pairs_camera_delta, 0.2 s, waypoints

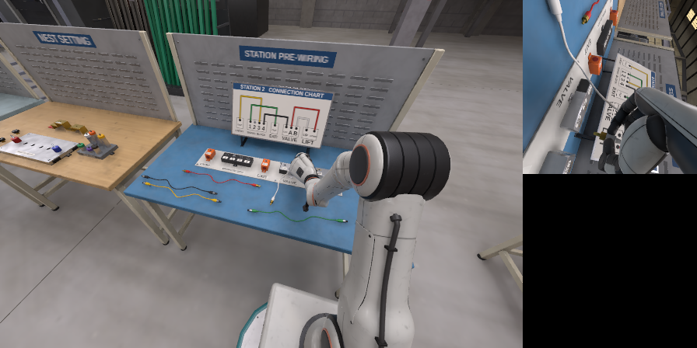R 237 -39 944, 53 -24 81, -77 -54 35, 0, tips 25 51 154, 26 79 156, 9 64 89, -15 60 80, -31 59 72. Base. Camera 779, 0 -69 -72

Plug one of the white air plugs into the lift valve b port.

position x=-20 y=-17 z=+21 rotation rx=-3.1 ry=+6.0 rz=+2.6 grip=+1 thumb thumb_x=+4 thumb_y=+22 thumb_z=-11 index index_x=+4 index_y=-19 index_z=-11 middle middle_x=+0 middle_y=+0 middle_z=+0 ring ring_x=+1 ring_y=+0 ring_z=+0 little little_x=+1 little_y=+0 little_z=+0
